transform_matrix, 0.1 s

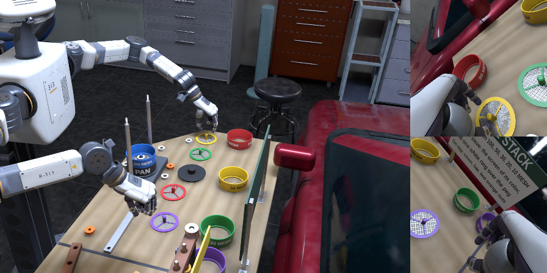R 502 -342 153, 0 0 -100, 98 20 0, 11, tips 15 28 125, 15 66 125, 6 43 74, -10 40 66, -21 39 60. L 596 300 53, 0 0 -100, -99 14 1, 22, tips 15 -22 124, 15 -73 126, 6 -44 74, -10 -40 66, -21 -38 59. Base. Camera 766 -1144 917, -10 84 -53, 99 14 3
right matrix: -0.205 0.979 -0.001 0.502 0.979 0.205 0.003 -0.342 0.004 0.000 -1.000 0.153; gripper: 0.011; thumb: 0.015 0.028 0.125; index: 0.015 0.066 0.125; middle: 0.006 0.043 0.074; ring: -0.010 0.040 0.066; little: -0.021 0.039 0.060
left matrix: -0.137 -0.991 -0.005 0.596 -0.991 0.137 0.003 0.300 -0.002 0.005 -1.000 0.053; gripper: 0.022; thumb: 0.015 -0.022 0.124; index: 0.015 -0.073 0.126; middle: 0.006 -0.044 0.074; ring: -0.010 -0.040 0.066; little: -0.021 -0.038 0.059
base: 0.000 0.000 0.000

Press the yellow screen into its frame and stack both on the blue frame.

right index: 0.016 0.066 0.125; middle: 0.006 0.043 0.075; little: -0.021 0.039 0.059
left matrix: -0.136 -0.991 -0.003 0.596 -0.991 0.136 0.003 0.299 -0.003 0.003 -1.000 0.054; thumb: 0.016 -0.021 0.124; ring: -0.010 -0.040 0.065; little: -0.021 -0.039 0.059
